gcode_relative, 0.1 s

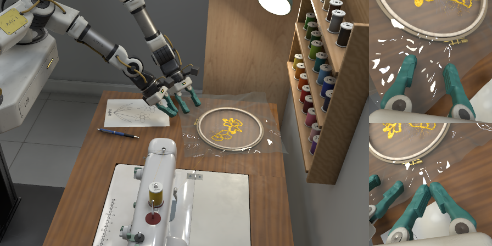R 542 66 48, 67 -15 -73, -21 -98 0, 0. L 597 146 18, 55 -44 -71, -63 -78 0, 40. Camera 647 -1029 917, -5 77 -64, 100 9 3

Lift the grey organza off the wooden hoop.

T1 G91 G1 X-0.3 Y0.0 Z0.2
T2 G91 G1 X1.3 Y-0.9 Z-0.9 A0.0 B0.0 C0.0 S30.0
